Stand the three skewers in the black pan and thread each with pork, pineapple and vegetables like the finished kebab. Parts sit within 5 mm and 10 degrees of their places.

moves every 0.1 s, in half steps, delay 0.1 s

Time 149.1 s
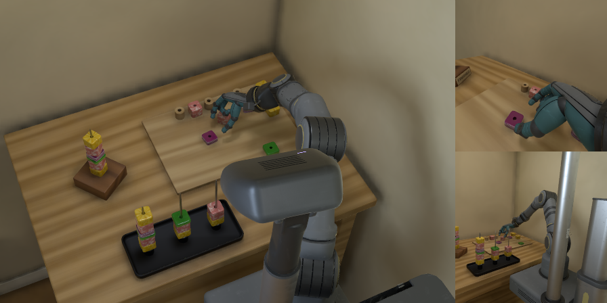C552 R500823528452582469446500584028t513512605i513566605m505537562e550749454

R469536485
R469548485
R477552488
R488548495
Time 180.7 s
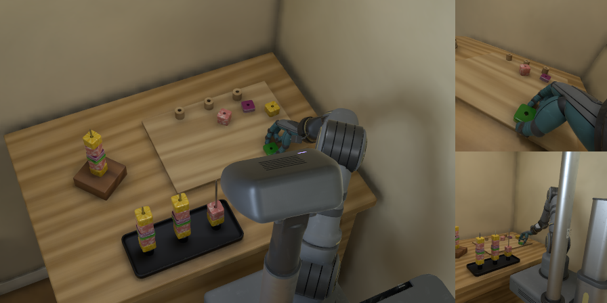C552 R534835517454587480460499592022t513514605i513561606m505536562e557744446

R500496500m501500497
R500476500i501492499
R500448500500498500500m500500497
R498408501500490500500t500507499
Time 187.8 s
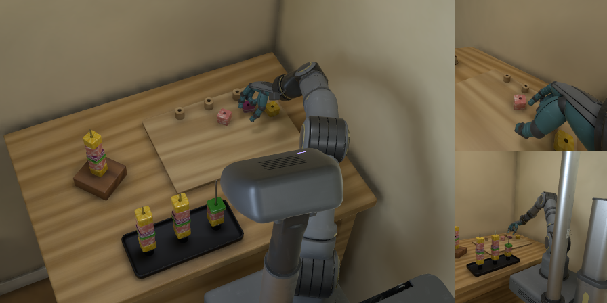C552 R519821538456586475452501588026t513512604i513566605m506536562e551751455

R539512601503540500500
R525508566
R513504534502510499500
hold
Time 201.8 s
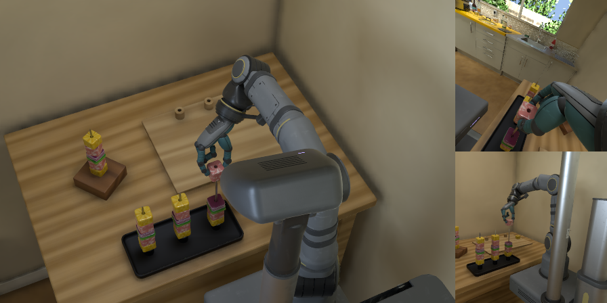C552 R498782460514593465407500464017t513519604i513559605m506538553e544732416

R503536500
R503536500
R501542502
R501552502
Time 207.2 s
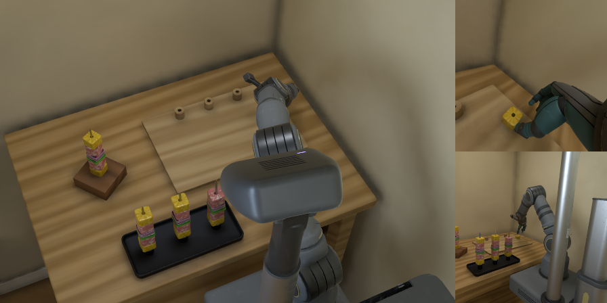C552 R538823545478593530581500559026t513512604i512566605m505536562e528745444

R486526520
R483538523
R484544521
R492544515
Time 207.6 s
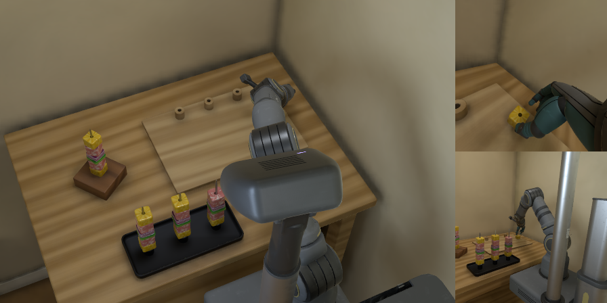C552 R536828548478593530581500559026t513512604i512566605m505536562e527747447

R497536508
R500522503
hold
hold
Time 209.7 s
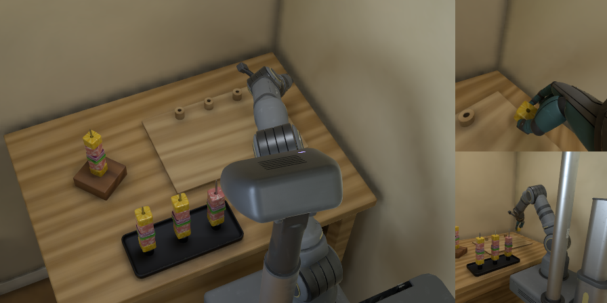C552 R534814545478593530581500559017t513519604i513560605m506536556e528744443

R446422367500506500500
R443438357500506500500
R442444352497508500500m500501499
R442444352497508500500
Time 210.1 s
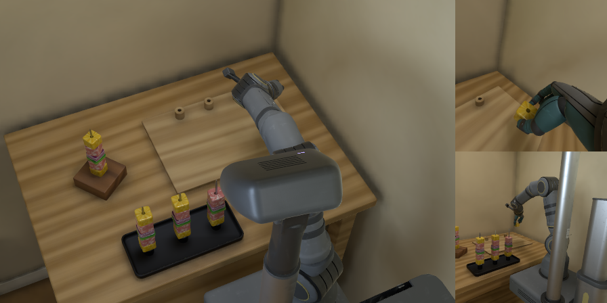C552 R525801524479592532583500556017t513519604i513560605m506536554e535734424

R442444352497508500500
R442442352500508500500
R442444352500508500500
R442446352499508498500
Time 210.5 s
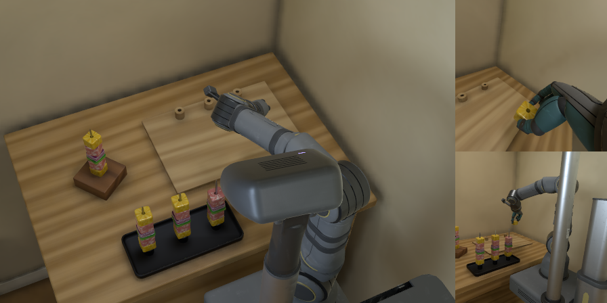C552 R515791500480592532585500553017t513519604i513560605m506537553e551731411

R441452351499508498500
R439464349497508500500
R441476351
R449490370497506500500
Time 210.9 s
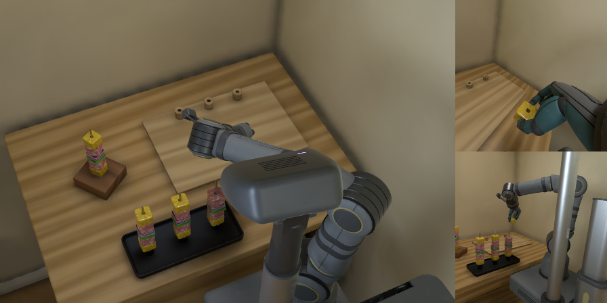C552 R506784476481592533587500549017t513519604i513560605m506537553e560732406

R458500396499504498500
R472504434
hold
hold
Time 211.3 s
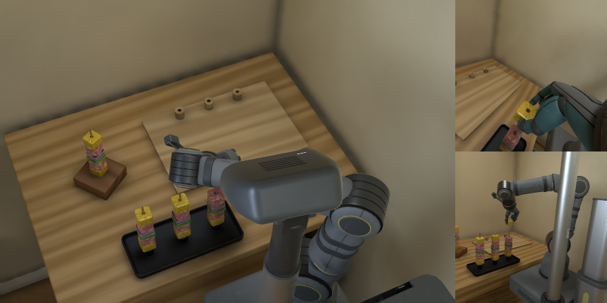C552 R499783459482592534588500547017t513519604i513560605m506537553e560733405

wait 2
R501500502
hold
R501506502
R501518504
R501528504
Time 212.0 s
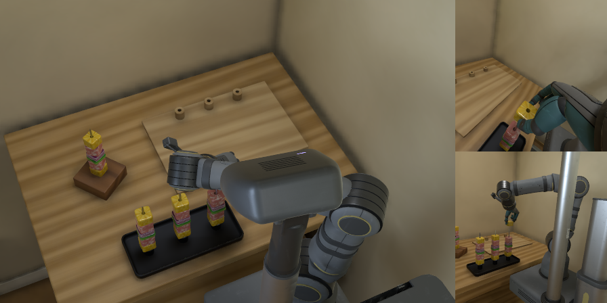C552 R499784459482593533588500547017t513519604i513560605m506537553e560732405

R501530504
R501530504
R501530502
R501538502
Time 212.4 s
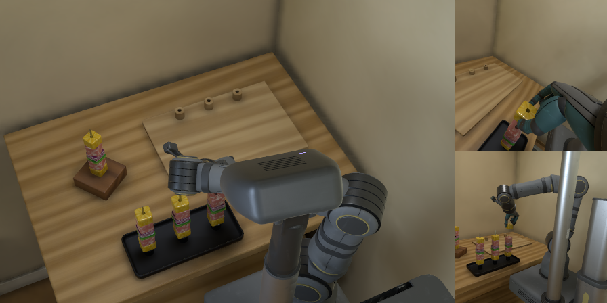C552 R499788459482593533588500547017t513519604i513560605m506537553e559732405

R501548502
R501554502
R501550502
R501536502
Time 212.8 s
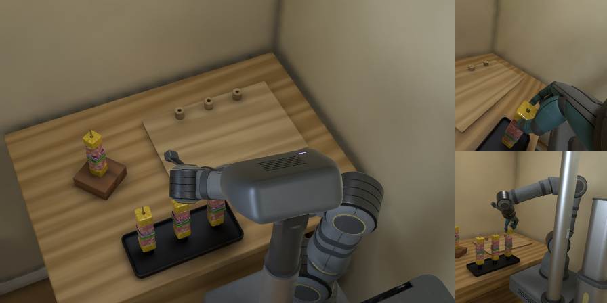C552 R499796459483593533588500547017t513519604i513560605m506537553e557732406

R501520502
hold
hold
hold
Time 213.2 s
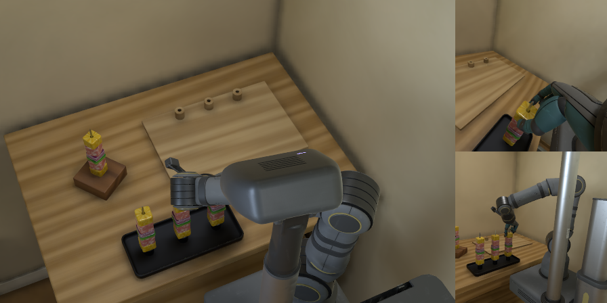C552 R499800459482593533588500547017t513519604i513560605m506537553e556732406

R500502503t500505499i501494499
Rt500502500i500498500
Rt500499500i500501500
R501494502t500499500i500501500
R502470499t500498500i500502500
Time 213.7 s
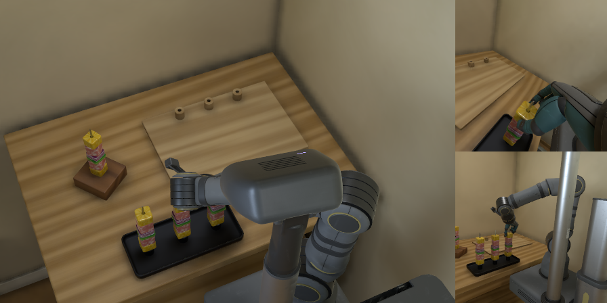C552 R499801459482593533588500547019t513518605i513561606m506537553e555732406

R506442492t500498500i500502500
R520410475t500495500i500505500m500500501e553510491
R538392452t500494500i500506500m500499505
R557390428m500499506
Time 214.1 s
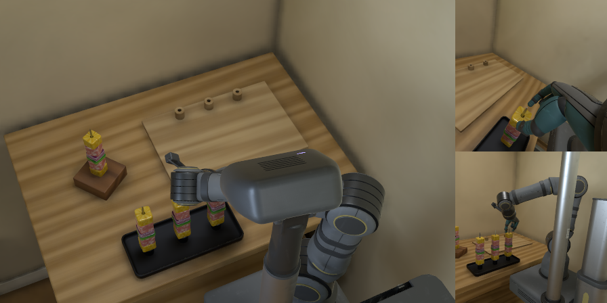C552 R500793458482593533588500547023t513515605i513564606m506537553e559732405

R568400413m500499506
R566420417t500499500m500500505e576534469
R555440429e556530460
R535464454e531520466
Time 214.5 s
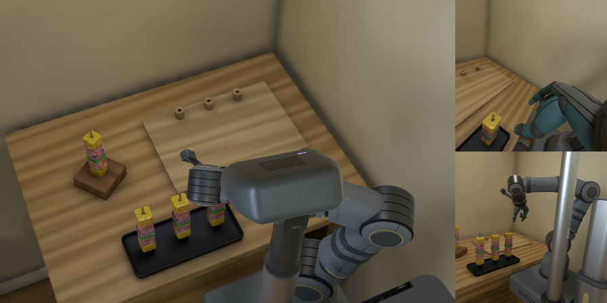C552 R510776445482592533588500547029t513511605i513568606m506536560e573737402

R517482477
hold
R501498502
hold
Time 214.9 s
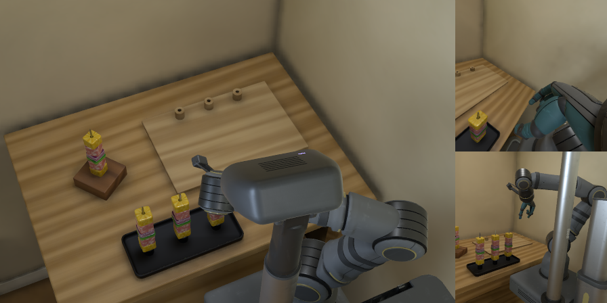C552 R514772439482593533588500547029t512510605i513568606m506536562e577740397

hold
hold
hold
hold
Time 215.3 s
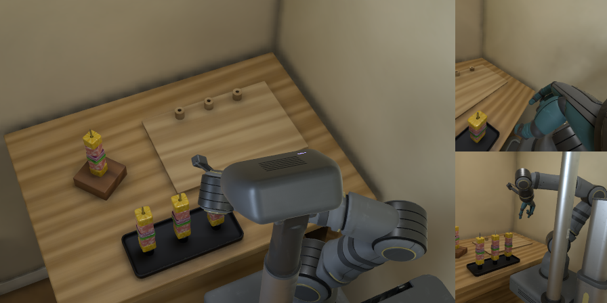C552 R514772439482593533588500547029t512510605i513568606m506536562e577740397

hold
R500500503
hold
hold
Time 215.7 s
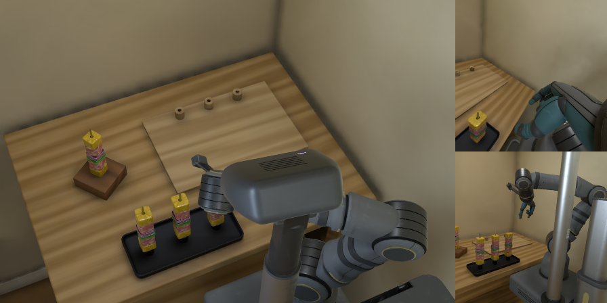C552 R514772439482593533588500547029t512510605i513568606m506536562e577740397

done
